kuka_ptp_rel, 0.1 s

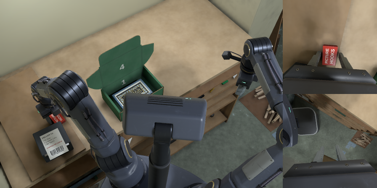R joints 5 27 41 76 -34 94 -57, 472 -138 233, 0 0 -100, 100 3 0, 38. L joints 37 4 -36 112 -5 46 -6, 160 539 26, 0 0 -100, 89 -45 0, 61. Torso joints 424. Base. Camera -311 -82 1239, 50 23 -83, 41 -91 -1

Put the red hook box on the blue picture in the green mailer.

L: PTP_REL {A1 -0.06, A2 -0.04, A3 0.02, A4 0.04, A5 -0.10, A6 0.05, A7 0.12}
L: GRIP(57.6)
